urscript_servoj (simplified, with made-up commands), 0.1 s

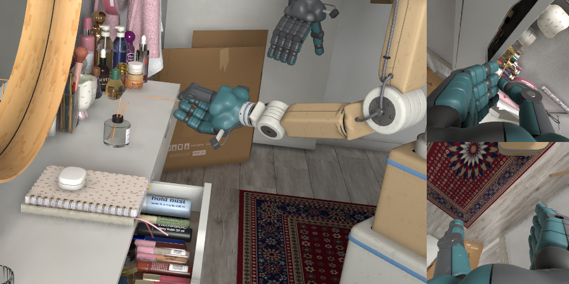R joints 50 12 47 14 -96 -84, 661 -243 93, 0 0 -100, 0 100 0, 156, tips 0 -96 181, 43 93 184, 14 93 184, -14 93 184, -43 93 184. L joints -6 -1 77 -142 -17 4, 578 296 37, 97 21 -10, -7 66 75, 0, tips 0 12 180, 43 -8 183, 14 -8 183, -14 -8 183, -43 -8 183. Torso joints 681. Camera -623 1373 605, 66 -65 -39, -67 -74 11
right: servoj([0.8807, 0.2059, 0.8170, 0.2386, -1.6711, -1.4710])
right: rq_move(0)
right: set_thumb([0.000, -0.096, 0.181])
right: set_index([0.043, 0.093, 0.184])
right: set_middle([0.014, 0.093, 0.184])
right: set_ring([-0.014, 0.093, 0.184])
right: set_little([-0.043, 0.093, 0.184])
left: servoj([-0.1011, -0.0244, 1.3441, -2.4743, -0.2954, 0.0650])
left: rq_move(255)
left: set_thumb([0.000, 0.012, 0.180])
left: set_index([0.043, -0.008, 0.183])
left: set_middle([0.014, -0.008, 0.183])
left: set_ring([-0.014, -0.008, 0.183])
left: set_little([-0.043, -0.008, 0.183])
set_torso([0.681])

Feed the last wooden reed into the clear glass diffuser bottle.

right: servoj([0.8812, 0.2060, 0.8160, 0.2387, -1.6702, -1.4712])
left: servoj([-0.1071, -0.0270, 1.3671, -2.4588, -0.2869, 0.0443])
left: set_thumb([0.000, 0.010, 0.178])
left: set_index([0.043, -0.007, 0.183])
left: set_middle([0.014, -0.006, 0.183])
left: set_ring([-0.014, -0.007, 0.183])
left: set_little([-0.043, -0.007, 0.183])
